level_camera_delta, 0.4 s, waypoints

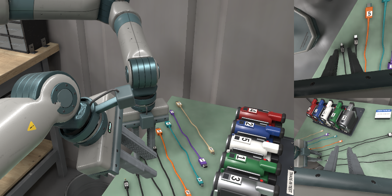R 0 416 457, 53 77 35, -2 43 -90, 26. L -14 597 692, 0 100 0, 95 0 30, 28. Camera 610, 0 51 86, 100 1 0

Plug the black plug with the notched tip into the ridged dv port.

R500500500500500500500 L500500500500500500477
